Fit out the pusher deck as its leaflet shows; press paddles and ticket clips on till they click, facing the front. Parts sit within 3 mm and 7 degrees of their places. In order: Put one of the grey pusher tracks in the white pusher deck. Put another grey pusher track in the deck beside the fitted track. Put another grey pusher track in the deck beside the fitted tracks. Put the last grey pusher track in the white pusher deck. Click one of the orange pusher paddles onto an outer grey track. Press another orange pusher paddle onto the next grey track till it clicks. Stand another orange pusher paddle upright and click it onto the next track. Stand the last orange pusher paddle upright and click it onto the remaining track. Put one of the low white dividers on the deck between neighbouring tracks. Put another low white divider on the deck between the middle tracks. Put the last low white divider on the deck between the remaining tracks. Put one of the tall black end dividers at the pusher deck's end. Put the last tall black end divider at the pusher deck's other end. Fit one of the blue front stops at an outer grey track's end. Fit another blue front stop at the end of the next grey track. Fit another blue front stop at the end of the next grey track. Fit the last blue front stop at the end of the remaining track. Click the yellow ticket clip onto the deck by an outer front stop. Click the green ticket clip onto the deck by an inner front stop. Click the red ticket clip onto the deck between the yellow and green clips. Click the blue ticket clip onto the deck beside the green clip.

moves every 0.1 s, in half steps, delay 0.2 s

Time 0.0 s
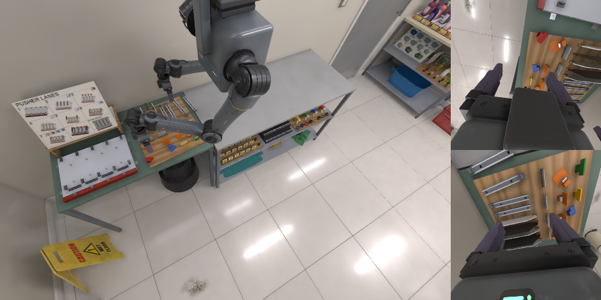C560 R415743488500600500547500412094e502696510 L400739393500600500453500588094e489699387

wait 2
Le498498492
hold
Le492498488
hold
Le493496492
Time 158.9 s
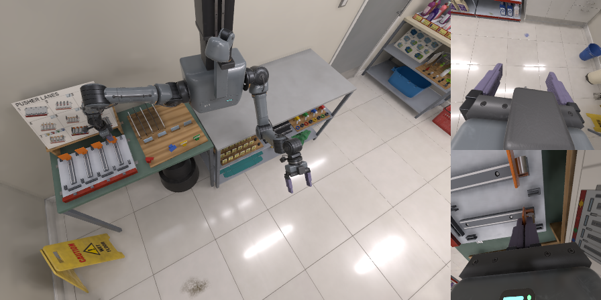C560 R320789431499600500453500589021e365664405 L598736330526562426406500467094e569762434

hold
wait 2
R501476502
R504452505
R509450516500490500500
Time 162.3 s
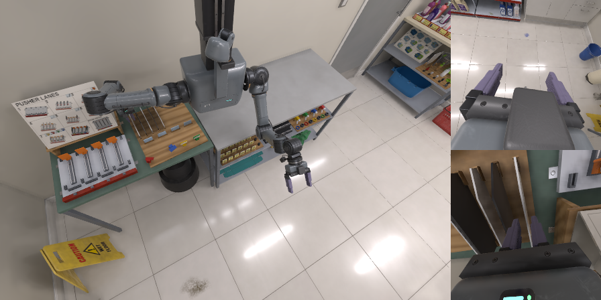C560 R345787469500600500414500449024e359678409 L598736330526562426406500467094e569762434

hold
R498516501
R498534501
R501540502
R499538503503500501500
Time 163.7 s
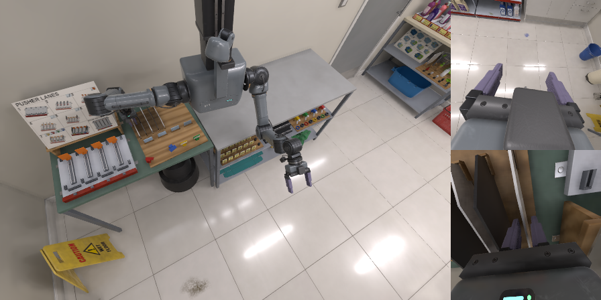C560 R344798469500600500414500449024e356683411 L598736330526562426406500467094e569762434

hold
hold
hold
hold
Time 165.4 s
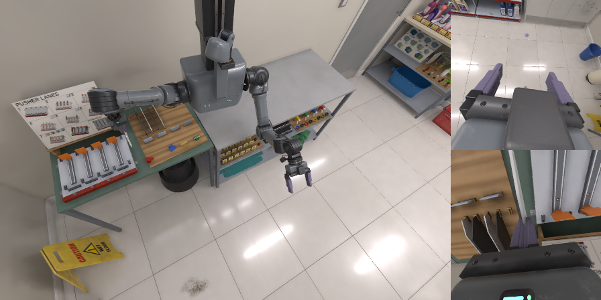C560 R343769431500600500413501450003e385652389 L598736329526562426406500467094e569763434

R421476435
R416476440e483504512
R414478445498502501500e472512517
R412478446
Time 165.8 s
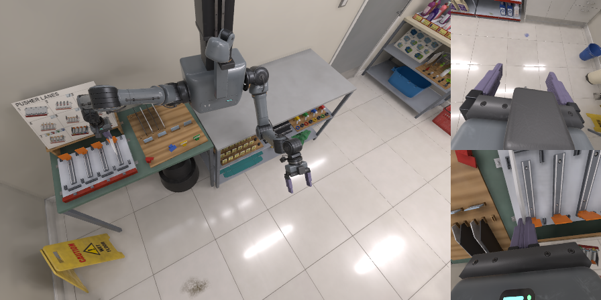C560 R326764416500600501413500451003e384651391 L598736329526562426406500467094e569763434

R410478446
R411480448
R411484448500502500500
R410492446
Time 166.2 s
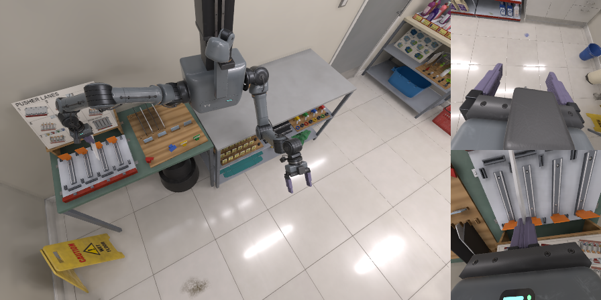C560 R306759404500600500412500452003e375655398 L598736330526562426406500467094e569763434

R410502446
R412520448499500503500
R420542452
R440568462
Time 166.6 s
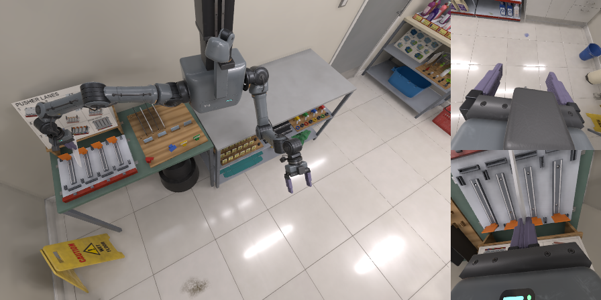C560 R286759392501600501412501453003e361668409 L598736329526562426406500467094e569763434

R459588475
R477592486
R490588495
R496572499
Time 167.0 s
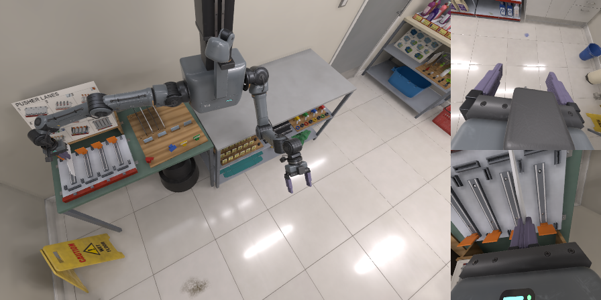C560 R277777386501600500412501453003e354694416 L598736330526562426406500467094e569763434

R498554501
R496530501
hold
hold
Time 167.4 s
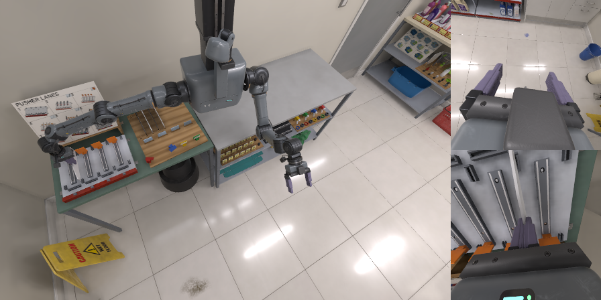C560 R276789386500600500412500453003e354704416 L598736330526562426406500467094e569763434

hold
hold
hold
R500508500500502500500
R500518500
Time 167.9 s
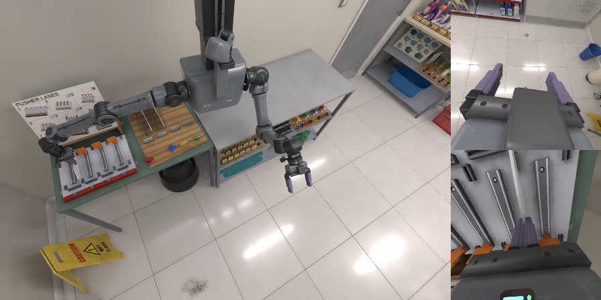C560 R276789386500600500412500453003e354704416 L598736330526562426406500467094e569763434

R503522501
R500518500
R500518500
R500516500
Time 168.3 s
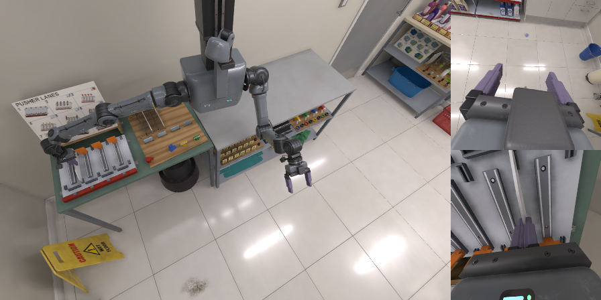C560 R276793386500600500411500454003e354707416 L598736330526562426406500467094e569763434

hold
R500502500
hold
hold
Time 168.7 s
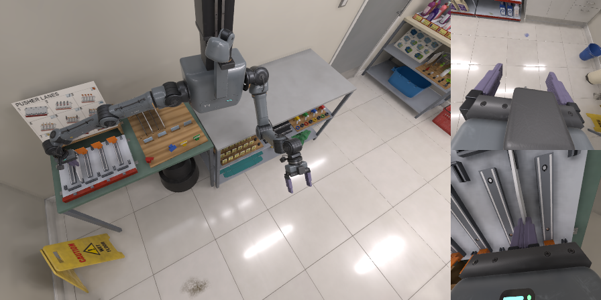C560 R276795386500600500411500454003e355709416 L598736330526562426406500467094e569763434

R501502502500502500521
hold
hold
hold
hold
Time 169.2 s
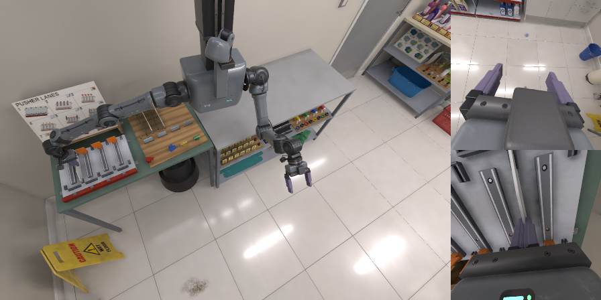C560 R276795386500600500411500454003e355709416 L598736329526562426406500467094e569763434

hold
R499498498
hold
hold
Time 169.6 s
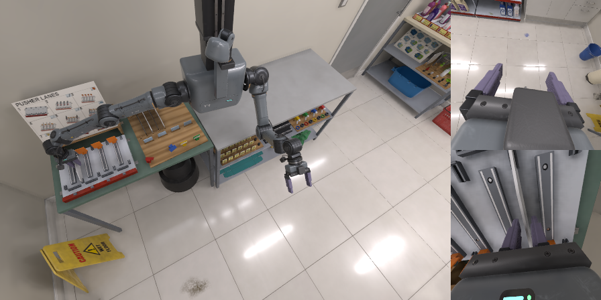C560 R276795386500600500411500454024e355709416 L598736330526562426406500467094e569763434

hold
R499476498
R500450500
R498428501
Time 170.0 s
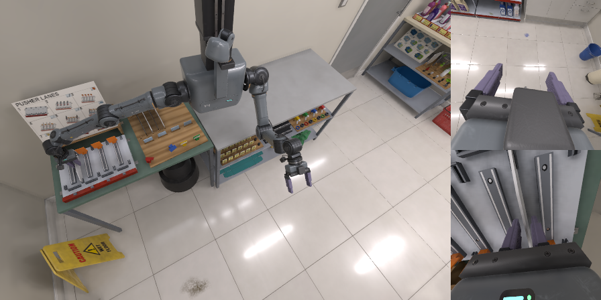C560 R276793386500600500411500454024e354707416 L598736330526562426406500467094e569763434

R504418505
R519422521499498498500
R540434540497498497500
R560460559492500494500
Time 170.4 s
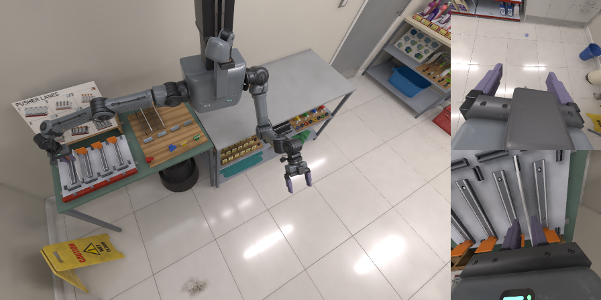C560 R278776388500600500411500454024e354690415 L598736329526562426406500467094e569763434

R573484567487500492500e525422480
R577498572484498490500e519448488
R573502574484498490500
R573504574484498490500
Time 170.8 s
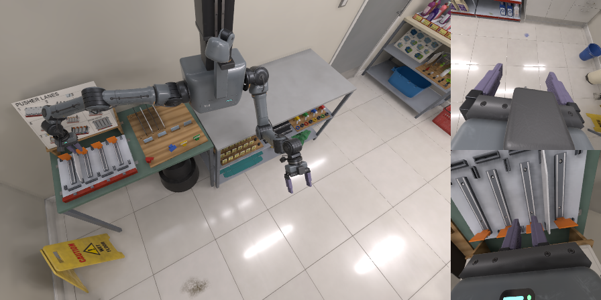C560 R292771402504599491412500453024e360671410 L598736330526562426406500467094e569763434

R573506574487498492500
R573506574489498493500
R571504574492498494500
R572504576
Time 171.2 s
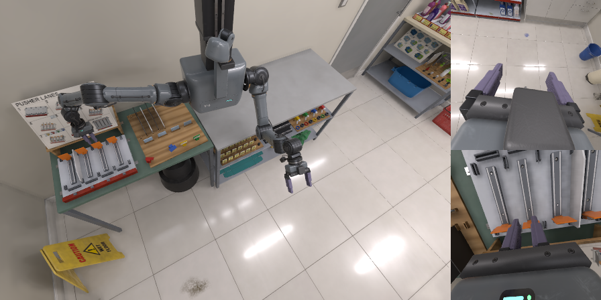C560 R308772418510598480412499452024e362665410 L598736330526562426406500467094e569763434

R572506576499498498500
R569506575e500512487
R568504577503498501500e498516488
R568504577507498502500
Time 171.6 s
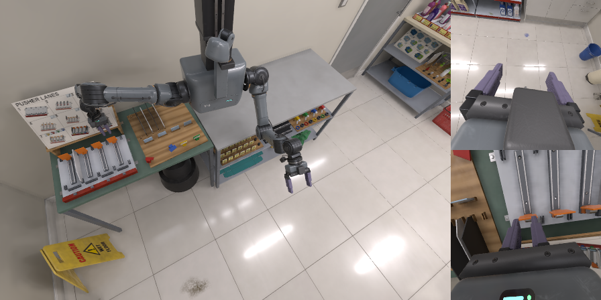C560 R324773435511597479413499451024e363665408 L598736330526562426406500467094e569763434

R570506577509498503500
R568506577510498505500
R569506579513500507500
R569506579517500507500
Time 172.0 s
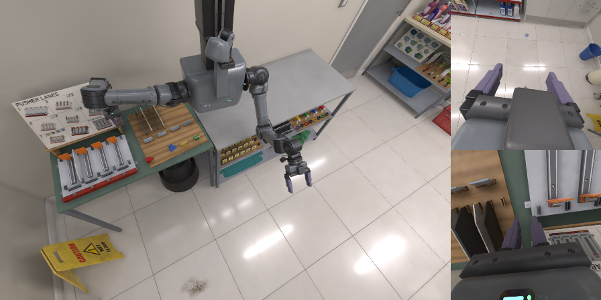C560 R340774452508598484413499450024e363668407 L598736329526562426406500467094e569763434

R567504580517498507500
R567506580514498506500
R566512576512498505500
R555528562509500503500
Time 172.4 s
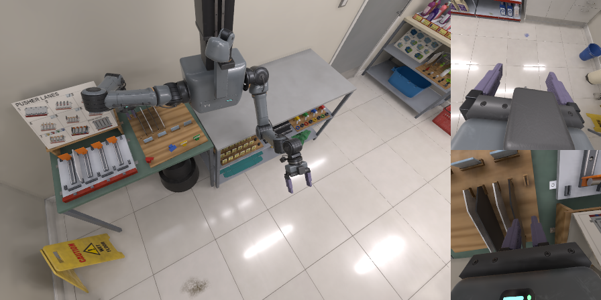C560 R355775470502600496414500449024e360673408 L598736329526562426406500467094e569763434

R541542544
R522546523
R506544506
R499528498
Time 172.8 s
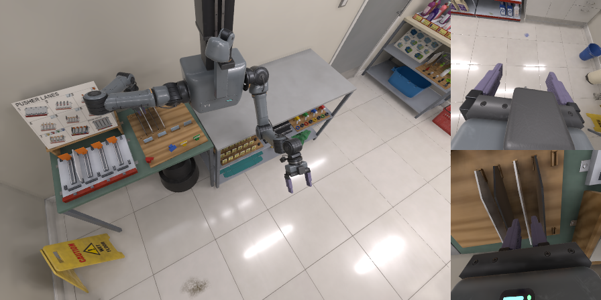C560 R364783481500600500414500449024e355684414 L598736330526562426406500467094e569763434

hold
hold
hold
R499516503
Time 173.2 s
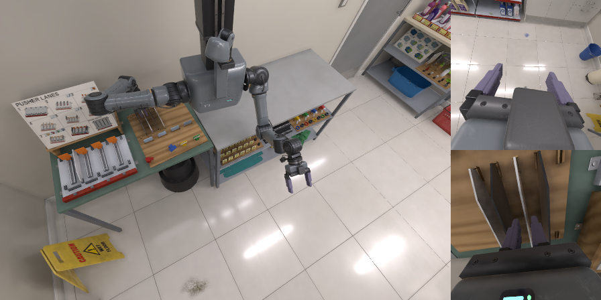C560 R364786480500600500414500449024e355686415 L598736329526562426406500467094e569762434

R497534505501498502500
R499540503
R500538500500500500500
R500532500
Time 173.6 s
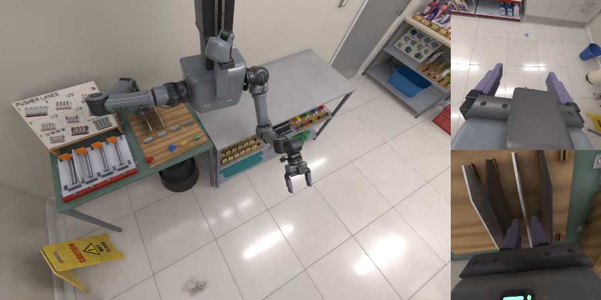C560 R364792481500600500414500448024e354689417 L598736330526562426406500467094e569763434

R500522500
R500510500
hold
hold
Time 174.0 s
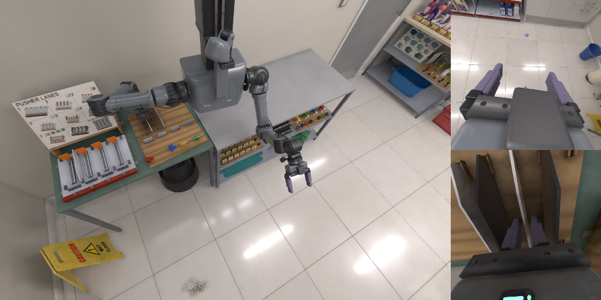C560 R364798481500600500414500449024e353692418 L598736330526562426406500467094e569762434

R500500500500500500476
hold
hold
hold
hold
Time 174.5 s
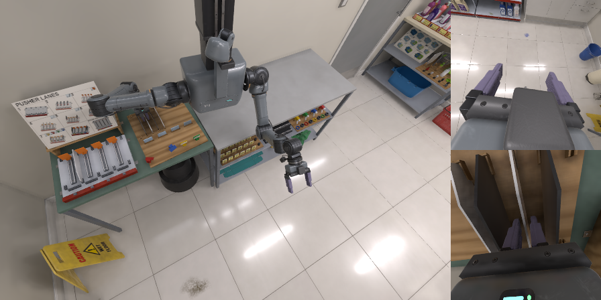C560 R364798481500600500414500449007e353692418 L598736330526562426406500467094e569763434

hold
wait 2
R500476500
R500450500
R498430501
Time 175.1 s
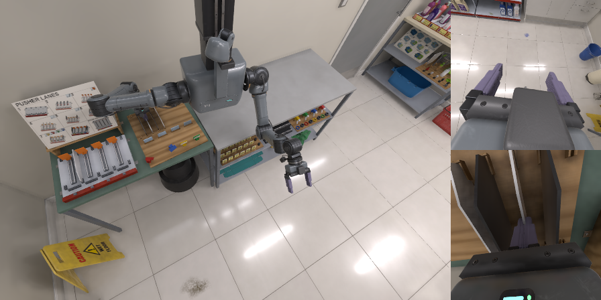C560 R364797481500600500414500449003e353691417 L598736330526562426406500467094e569763434

R497416499
R497406490
R493404479
R486410462
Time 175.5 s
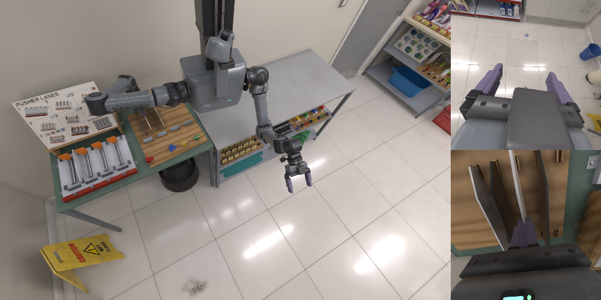C560 R364780481500600500414500449003e356682412 L598736330526562426406500467094e569763434

R481420447e549434441
R476444428500502500500e563434432
R469468413e571440432
R461486407500502500500
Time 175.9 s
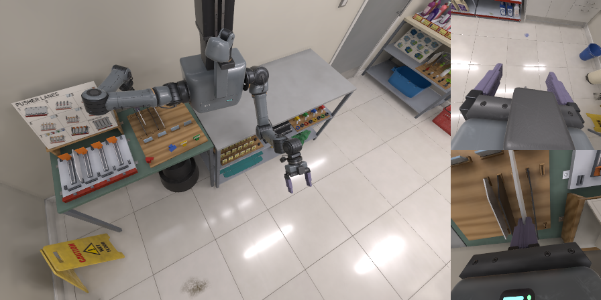C560 R360761471500600500414500449003e367667399 L598736330526562426406500467094e569763434

R456498407
R449502411
R444502415500502500500
R437502417
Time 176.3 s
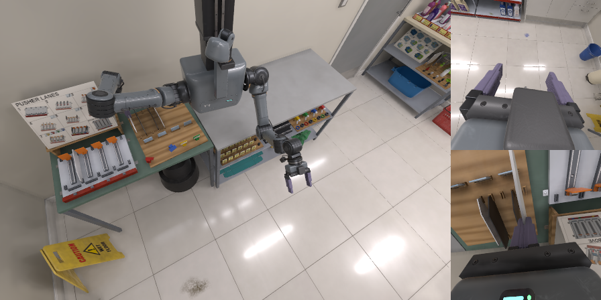C560 R351759450500600500413500450003e381658388 L598736329526562426406500467094e569763434

R433502420
R431504425498502501500e503498497
R427504428e494504502
R424502430
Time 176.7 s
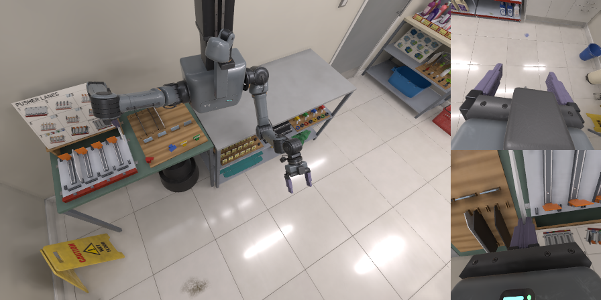C560 R337759432500600500413500451003e385656386 L598736329526562426406500467094e569762434

R422502432
R423508434501502502500
R423514434
R423522436
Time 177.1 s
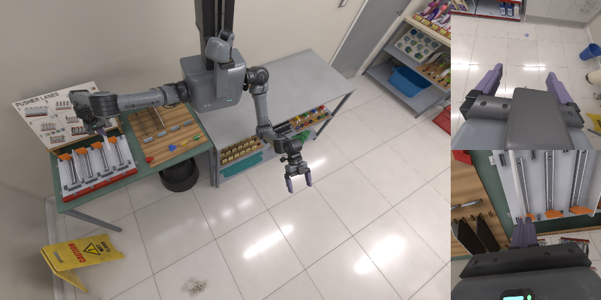C560 R320760416500600500412501452003e381657389 L598736329526562426406500467094e569763434

R427532441498502501500
R435552447
R446570456
R469578474
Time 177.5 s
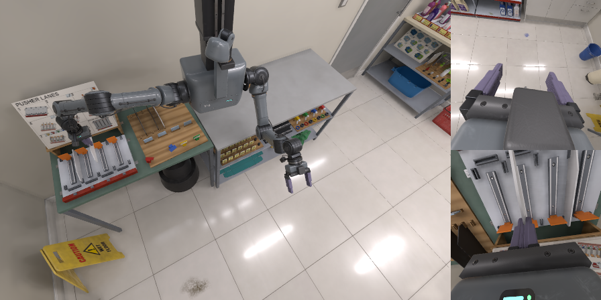C560 R303766402501600500411501454003e370665396 L598736329526562426406500467094e569763434

R486580490
R495570497
R499552503
R499526503
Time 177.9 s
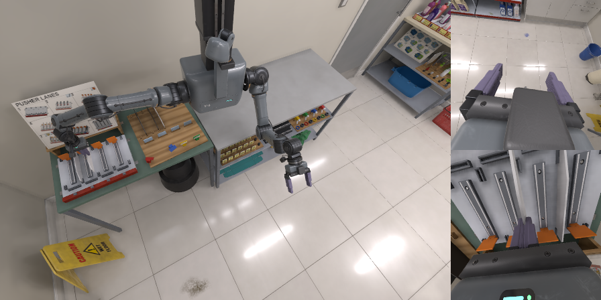C560 R297783396500600500411500454003e364676399 L598736330526562426406500467094e569763434

R501508502
hold
hold
R501510502
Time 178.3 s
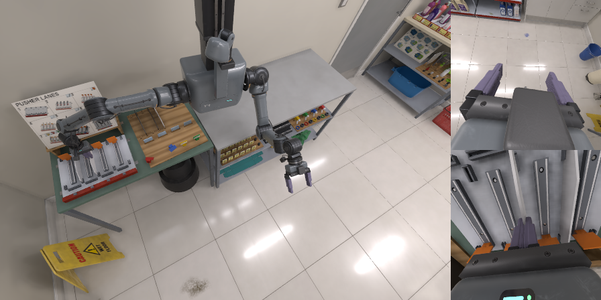C560 R297788397500600500411500454003e363678400 L598736330526562426406500467094e569763434

R501518502
R501522502501500502500
R500520500
R500516500
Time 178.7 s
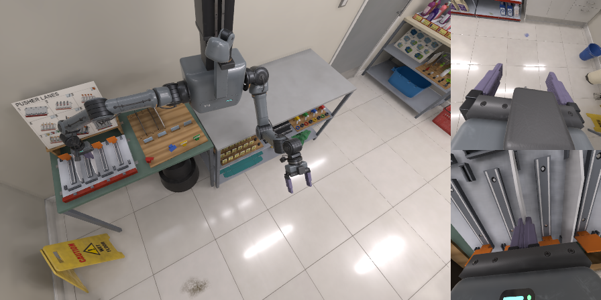C560 R297792397499600500411499453003e363680400 L598736330526562426406500467094e569763434

R500514500
R500508500
hold
hold
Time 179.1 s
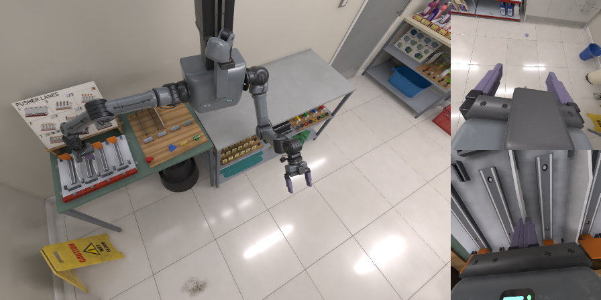C560 R297795397499600500412499453003e362681400 L598736330526562426406500467094e569763434

hold
R500500500502500499521
hold
hold
hold
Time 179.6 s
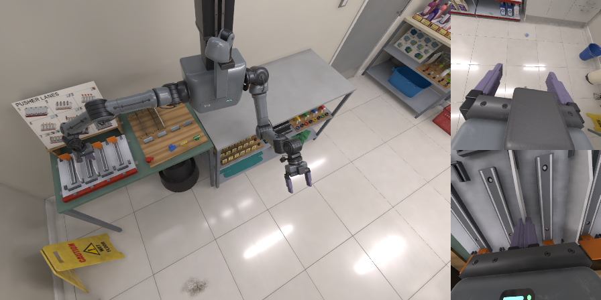C560 R297795397500600500412500453003e362681400 L598736330526562426406500467094e569763434

hold
hold
hold
hold
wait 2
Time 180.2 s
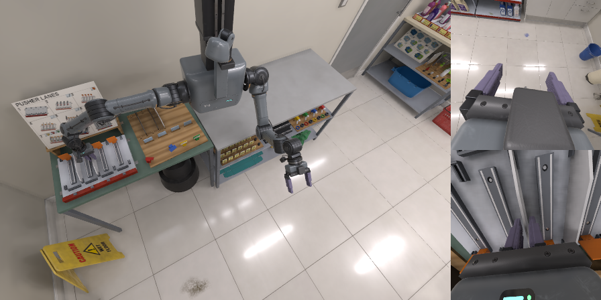C560 R297795397500600500412500453024e362682400 L598736330526562426406500467094e569763434

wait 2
R500478500
R500456500e511480488
R501440504
R509436514
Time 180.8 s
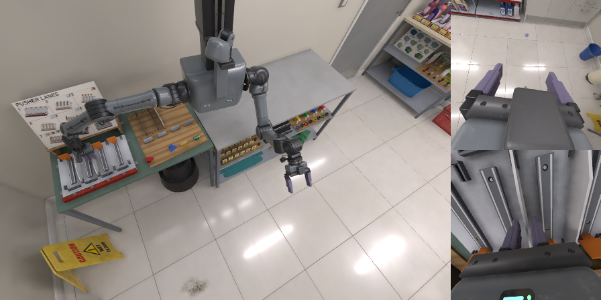C560 R297791397499600500412500453024e363679399 L598736330526562426406500467094e569763434

R525456540
R541482571499498498500
R551494585
R551494585500498500500
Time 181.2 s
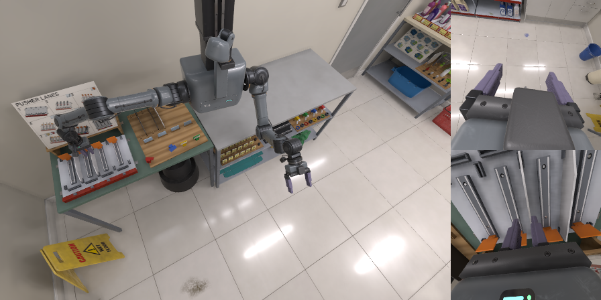C560 R301780403499600500412500453024e368671396 L598736329526562426406500467094e569763434

R550492585
R550492585500498500500
R550494585e501506496
R551496583501498497500
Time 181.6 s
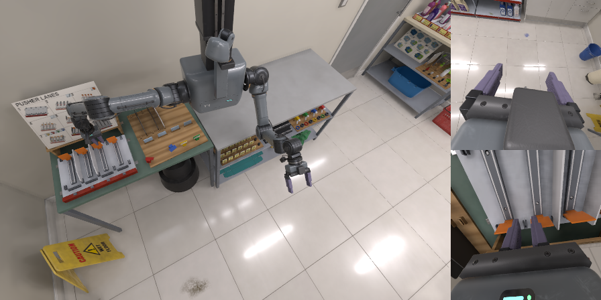C560 R312779423499600500412499452024e370669394 L598736329526562426406500467094e569763434

R547496576501498497500
R540494567
R532496555500498500500
R525498540
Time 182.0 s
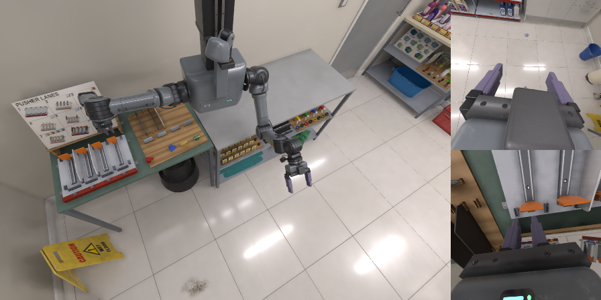C560 R323778440499600500413500450024e369671395 L598736330526562426406500467094e569763434

R513500521
R504500507
R500500500
hold
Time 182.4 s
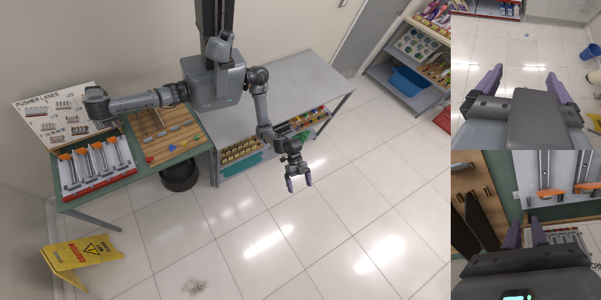C560 R328777448499600500414499450024e367672396 L598736330526562426406500467094e569763434

hold
hold
B499504500
B498514500
B496528500
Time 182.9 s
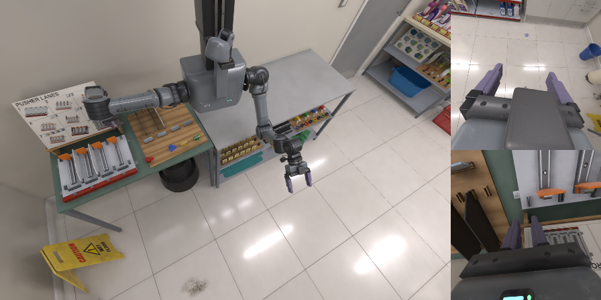C560 R328777448499600500414500450024e368672396 L598736330526562426406500467094e570763435

B494541500
B492550501
B491556501
B491557500
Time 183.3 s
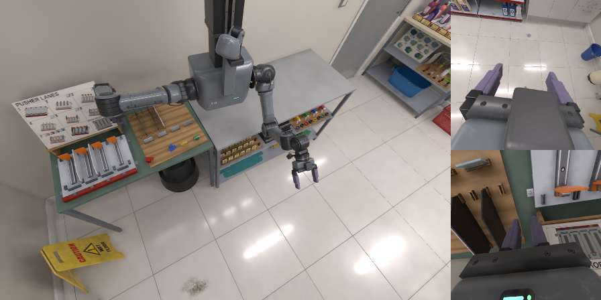C560 R343777455500600500414500450024e383672404 L613736338526562426406500467094e585763443

B492553500
B493545500
B495535500
B497521500
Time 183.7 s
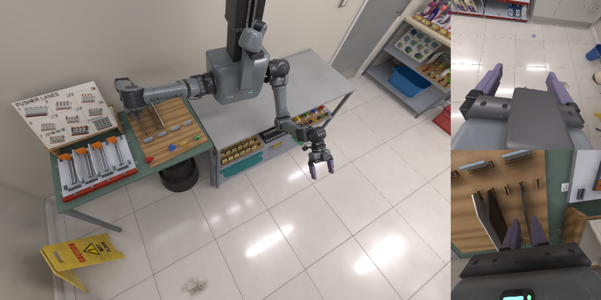C560 R365777467500600500414500450024e404672415 L635735350526562426406500467094e606763454

B499507500
hold
hold
hold
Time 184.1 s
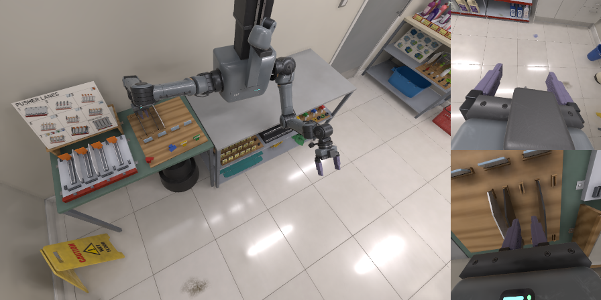C560 R369777469499600500414500450024e409672418 L639736352526562426406500467094e611763457

hold
hold
hold
R513500521
